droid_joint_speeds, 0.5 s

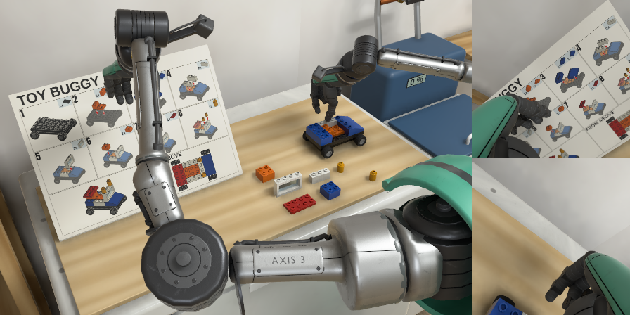R joints 80 24 -72 82 42 -76 56, 634 -57 80, 0 0 -100, 100 -1 0, 14, tips 14 26 124, 15 67 126, 6 44 74, -10 40 66, -22 39 60. L joints 87 71 -49 93 76 -86 17, 539 407 285, 0 0 -100, -100 0 0, 96, tips 15 12 123, 21 -106 124, 4 -106 125, -13 -107 122, -28 -104 102. Torso joints 243. Base. Camera -209 610 759, 71 -36 -61, -47 -88 -3

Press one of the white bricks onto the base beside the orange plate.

[0.03, 0.01, 0.02, 0.03, 0.02, -0.04, -0.01, 0.86, 0.000, 0.000, 0.000, 0.000, 0.000, 0.000, 0.000, 0.000, 0.000, 0.000, 0.000, 0.000, 0.000, 0.000, 0.000, 0.00, 0.01, 0.00, 0.01, 0.01, 0.00, 0.00, 0.00, 0.000, 0.000, 0.000, 0.000, 0.000, 0.000, 0.000, 0.000, 0.000, 0.000, 0.000, 0.000, 0.000, 0.000, 0.000, 0.000, 0.000, 0.000, 0.000]
